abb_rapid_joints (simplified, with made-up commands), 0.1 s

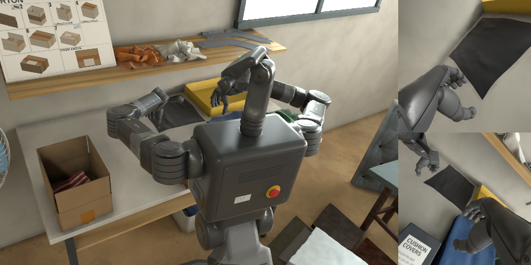R joints 79 49 -72 113 57 -77 51, 501 -170 1003, 0 0 -100, 98 20 0, 57, tips 15 11 124, 21 83 125, 4 83 125, -13 84 121, -28 86 110. L joints 79 16 -92 61 54 -53 52, 654 72 863, -1 0 -100, -100 10 1, 58, tips 15 -10 124, 21 -83 125, 4 -83 125, -12 -84 122, -28 -86 109. Torso joints 309. Base. Camera -616 457 1805, 72 -35 -60, -37 -93 10
T_ROB_R: MoveAbsJ [78.5,49.2,-71.6,113.2,56.6,-77.1,51.0], v10, fine, tool0;
T_ROB_R: g_MoveTo 57.1;
T_ROB_R: Set_thumb [15.1,10.8,124.1];
T_ROB_R: Set_index [21.4,82.9,125.5];
T_ROB_R: Set_middle [3.7,82.8,125.3];
T_ROB_R: Set_ring [-12.9,83.9,121.1];
T_ROB_R: Set_little [-27.6,86.2,109.6];
T_ROB_L: MoveAbsJ [79.3,16.4,-92.3,61.3,53.6,-53.4,52.3], v10, fine, tool0;
T_ROB_L: g_MoveTo 58.0;
T_ROB_L: Set_thumb [14.8,-10.1,124.1];
T_ROB_L: Set_index [21.0,-83.0,124.9];
T_ROB_L: Set_middle [4.1,-83.1,125.0];
T_ROB_L: Set_ring [-12.4,-83.7,121.6];
T_ROB_L: Set_little [-28.0,-86.0,108.9];
Set_torso [308.8];
Set_base [0.0,0.0,0.0];

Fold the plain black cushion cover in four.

T_ROB_R: MoveAbsJ [78.5,49.2,-71.6,113.3,56.6,-77.0,51.0], v10, fine, tool0;
T_ROB_R: g_MoveTo 57.0;
T_ROB_R: Set_thumb [15.2,11.3,124.0];
T_ROB_R: Set_index [21.4,82.2,125.5];
T_ROB_R: Set_middle [3.7,83.0,125.3];
T_ROB_R: Set_ring [-12.9,84.1,121.1];
T_ROB_R: Set_little [-27.5,86.2,109.6];
T_ROB_L: MoveAbsJ [77.3,10.2,-92.2,51.5,52.6,-50.7,51.4], v400, fine, tool0;
T_ROB_L: g_MoveTo 58.2;
T_ROB_L: Set_thumb [15.0,-9.8,124.0];
T_ROB_L: Set_index [21.0,-83.2,124.9];
T_ROB_L: Set_ring [-12.4,-83.8,121.6];
T_ROB_L: Set_little [-27.9,-86.2,108.8];
